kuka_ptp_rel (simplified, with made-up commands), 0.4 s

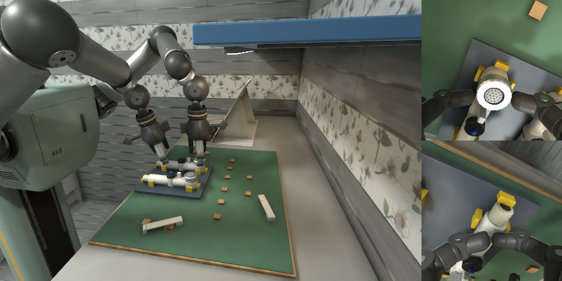R joints 128 0 -97 116 -66 14 90, 385 110 48, 24 14 -96, -50 87 0, 0, tips 0 -11 128, 23 98 133, 0 7 128, -23 96 135. L joints 134 20 -122 105 -67 35 -82, 505 112 61, 0 2 -100, 32 -95 -2, 36, tips 0 29 129, 23 -84 142, 0 -25 130, -23 -83 143. Torso joints 552. Base. Camera 684 -533 397, -20 91 -37, 98 20 -2

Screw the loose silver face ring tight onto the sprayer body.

R: PTP_REL {A1 0.09, A2 0.02, A3 0.08, A4 -0.01, A5 -0.04, A6 0.11, A7 0.01}
R: GRIP(2.0)
L: PTP_REL {A1 -2.37, A2 0.76, A3 3.09, A4 -1.39, A5 -3.77, A6 -0.15, A7 30.26}
L: GRIP(36.1)
L: SET_thumb({thumb_x 0.0, thumb_y -0.9, thumb_z -0.1})
L: SET_index({index_x 0.0, index_y -10.5, index_z -7.2})
L: SET_ring({ring_x 0.0, ring_y -11.4, ring_z -7.2})
